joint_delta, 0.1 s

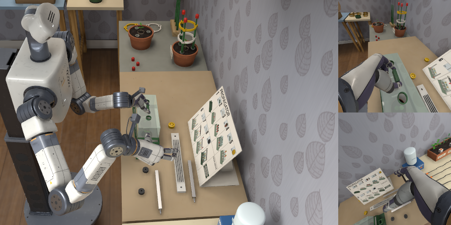R joints 37 49 10 113 -111 93 -104, 544 -328 1243, 29 77 -57, 86 -47 -19, 96, tips 15 -12 123, 24 105 124, 6 106 125, -10 40 66, -21 39 60. L joints 9 -6 -34 117 -56 -115 114, 475 143 960, 61 5 -79, 12 -99 3, 25, tips 15 -18 124, 14 -71 125, 7 -45 63, -11 -42 56, -22 -41 51. Torso joints 759. Camera 522 -1214 2295, 3 71 -71, 100 2 7

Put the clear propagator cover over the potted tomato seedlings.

R499500500500499499500500t500500500i500500500m499500500r500500500l500500500 L501512497495514500514485t501479496i503520495m500501501r500500500l500500500 T501
